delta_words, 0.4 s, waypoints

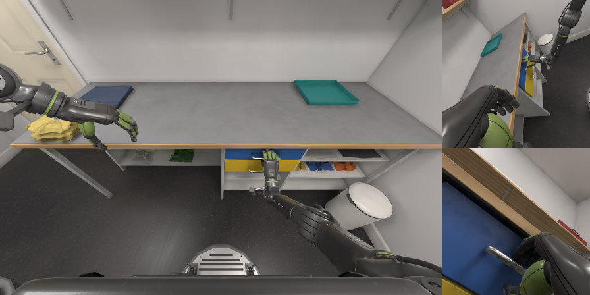R 239 657 511, 0 29 96, 0 -96 29, 43, tips 15 18 124, 21 76 125, 4 76 125, -13 77 121, -27 79 109. L -294 305 291, 1 100 1, -88 1 -47, 63, tips 15 -8 125, 21 -85 125, 4 -85 125, -13 -86 122, -28 -88 109. Base. Head 0 49. Camera 1353, 0 75 66, 100 0 0

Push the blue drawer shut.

R left 1 near 11 tipnear 1 open 4t500500500i501508501m500500500r500500500l500499499 L down 1 away 3 tipaway 0 open 1t500501500i500499500m500500500l500500500 B500500500 E500500
